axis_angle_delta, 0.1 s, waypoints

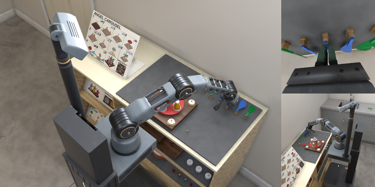R 680 -225 50, 41 0 -91, -1 100 0, 7. Base. Camera -457 -639 1421, 46 46 -76, 69 -72 -2

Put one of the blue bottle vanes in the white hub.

position: -0.1 0.0 1.5; rotation: 0.61 -0.03 -0.79 0.1; gripper: 0.4
base: 0.0 0.0 0.0
